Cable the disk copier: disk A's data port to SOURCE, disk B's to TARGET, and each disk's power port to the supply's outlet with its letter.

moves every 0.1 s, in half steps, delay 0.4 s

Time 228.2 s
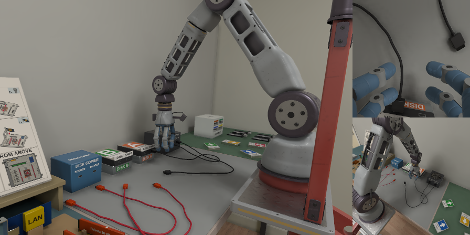C509 R494567487506600498475500403037t518474647i518527647m482527647r482474647e536431453

R528516447500462503500
R516528457499462501500
R506536470499464501500
R498532485500468503500
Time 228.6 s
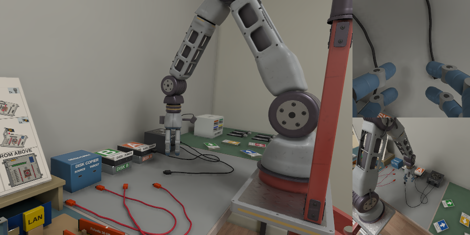C509 R502567475504600500503500400037t518474647i518527647m482526647r482474647e541426446

R496520493500474503500
R497510497499484501500
hold
hold
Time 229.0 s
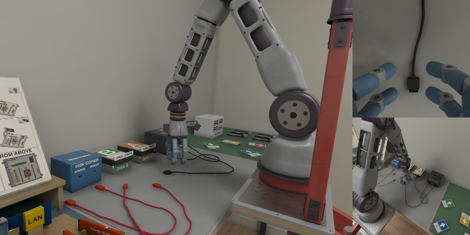C509 R504573467502600501530500405037t518474647i518527647m482526647r482474647e540426444

hold
R497514500500512500500t500501500i500498500m500498500r500501500
R496528499500522500500t500505499i500492498m500491498r500508498
R496534496500520500500t500501500i500498500m500498500r500501500
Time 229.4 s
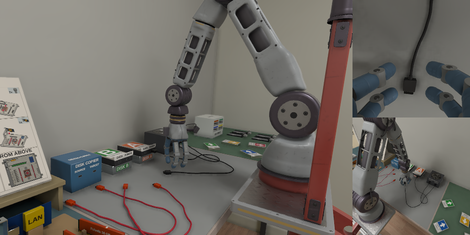C509 R504575466501600500539500408037t518474647i518527647m482526647r482474647e538427445

R498532496501516501500t500503499i500495499m500495499r500504499
R499524499t500500501i500502501m500502501r500498501
R500514500
R500506500500500500500
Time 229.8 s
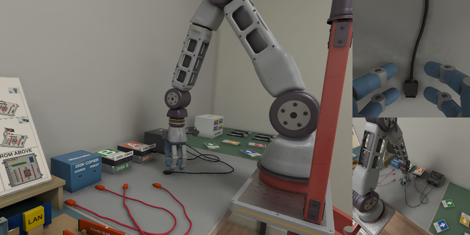C509 R503579466501600500530500405030t518476646i518522646m482522646r482478646e535429446

R500502500i500501500m500502500
hold
Ri500502500m500503500
Rt500503499i500499500m500499500r500501500
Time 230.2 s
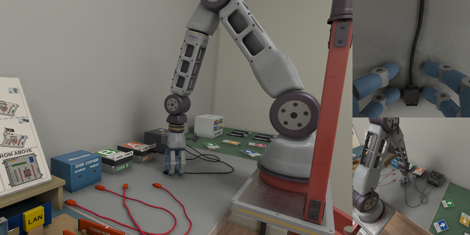C509 R503583466501600501525500403030t518477647i518523647m482522646r482477646e531432448

R499502499t500506499i500496500m500496500r500505500
hold
Rt500504500i500495500m500496500r500505500
Rt500504500i500495500m500496500r500505500
Rt500504500i500495500m500496500r500505500
Rt500504500i500495500m500496500r500505500
Rt500504500i500495500m500496500r500506499
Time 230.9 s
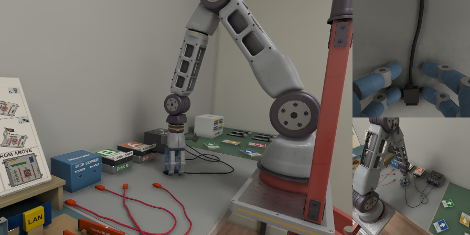C509 R503583466501600501525500403023t518482646i518521646m482521646r482479647e531432448

Rt500504500i500495500m500501500r500503499
Rt500504500i500495500m500501500r500501499
Rt500504500i500495500
Rt500504500i500495500r500501500
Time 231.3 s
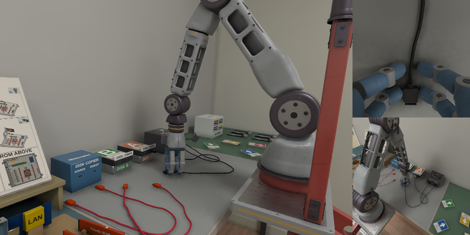C509 R503583466500600501525501403012t518486646i518515647m482517646r482480647e531432448

Rt500504500i500495500r500501500
Rt500504500i500494500
Rt500505500
Rt500506499i500493499
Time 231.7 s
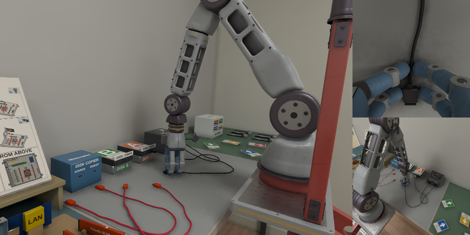C509 R503583466501600501525501403002t518492646i518510647m482516646r482480647e531432448

Rt500502499i500496499m500499500
Rt500512493i500482491m500484494r500516494
R500504500500502500500t500522487i500468481m500471486r500530486
R496498499500510500500t500528482i500460472m500463478r500537479
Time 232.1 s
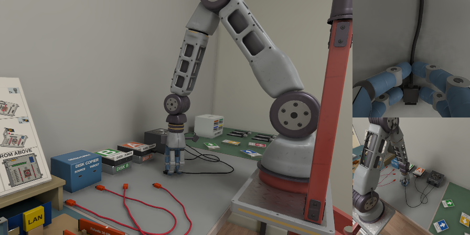C509 R503583465501600501525500403000t518493648i518508648m482517647r482481647e531432448

R489490498500518500500
R480476495500526497500
R471466492500530497500
R457462496500532497500
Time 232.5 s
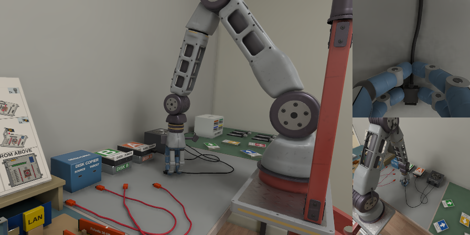C509 R503583465501600500524500403000t518495647i518507648m482515646r482483646e531432448

R448466498499534499500
R438476499499534499500
R434486501500534497500
R429496500500532497500
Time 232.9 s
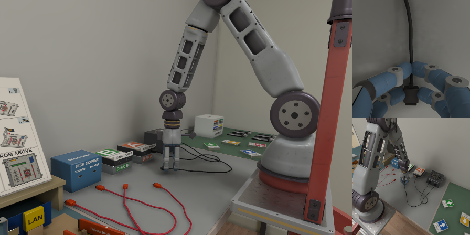C509 R499578464503600500507500400000t518495647i518507647m482515646r482484646e532430445

R432498497499532499500
R440502488499534499500
R450502480500532497500
R465502479500528497500
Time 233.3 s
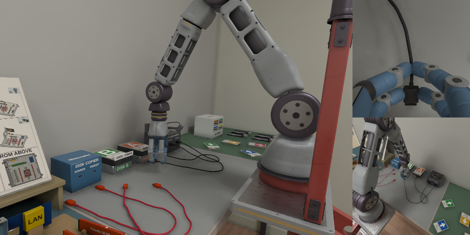C509 R486573464504600499482500402000t518495647i518507647m482515646r482484646e529431443

R480500487500522500500
R493500493
R497502497
hold
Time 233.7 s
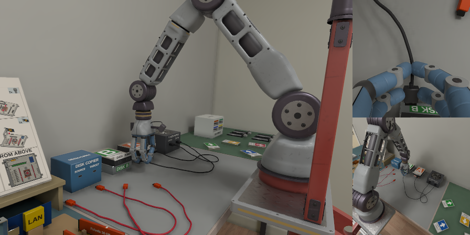C509 R473573462506600498458500409000t518495647i518507647m482515646r482484646e523436441

R500500500
R500498500500502500500
hold
R500500500500500500500
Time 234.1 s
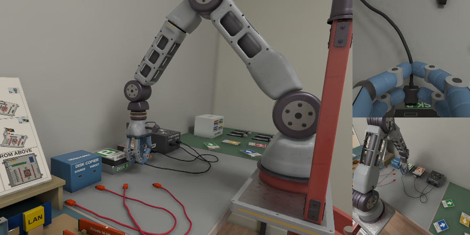C509 R470573460506600497450500414000t518495647i518507647m482515646r482484646e521437441

hold
R497500503503496506500
R492500509507492510500
R488500510507494510500
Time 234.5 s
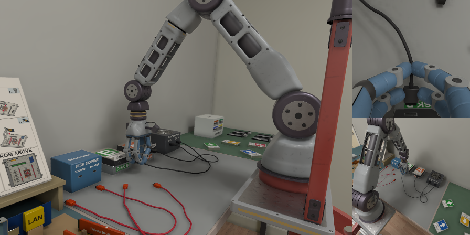C509 R470573460506600497449500414000t518495647i518507647m482515646r482484646e521437441

R488502507
R492502506
R492502506
R489500506
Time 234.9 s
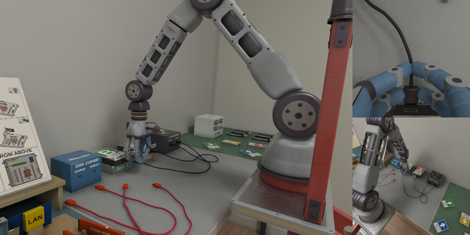C509 R469573461502600500452501412000t518495647i518507647m482515646r482484646e522436440

R485500508
R482498511
R482498511501502501500
R483498509
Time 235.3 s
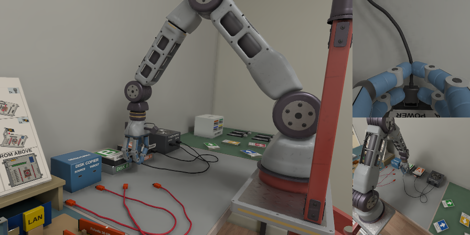C509 R467573463501600501452501412000t518495647i518507647m482515646r482484646e521437441

hold
hold
hold
R490500505
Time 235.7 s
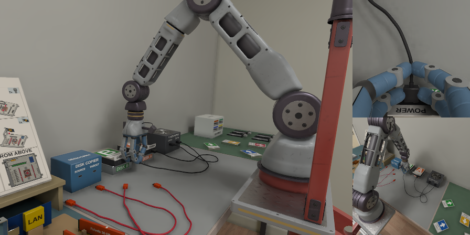C509 R466573464501600501452502412000t518495647i518507647m482515646r482484645e520438441

hold
R494500503
R500500500
R503500497
R504500496
hold
R504500498
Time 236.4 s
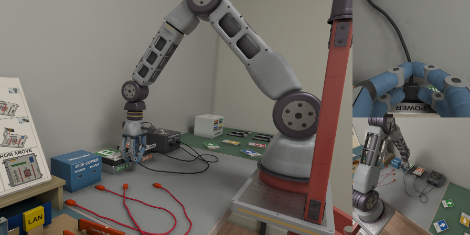C509 R465573464501600501452502412000t519497646i518506647m482515646r482484645e520438441

hold
hold
R501500499t500524485i500464475m500465480r500534481
Rt500512491i500478485m500477488r500523489
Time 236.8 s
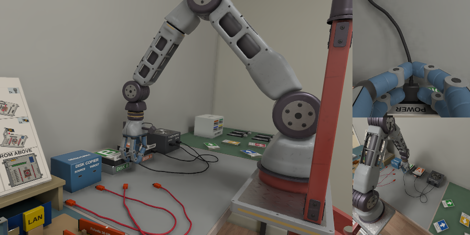C509 R465574464500600502452502413000t518497646i518506647m482515646r482484646e520438441

Rt500492499i500502497m500496498r500505498
Rt500483501i500516500m500507501r500494501
Rt500483501i500517501m500508501r500493501
R501498499m500508501r500493501
R504492498t500496500m500504500r500497500
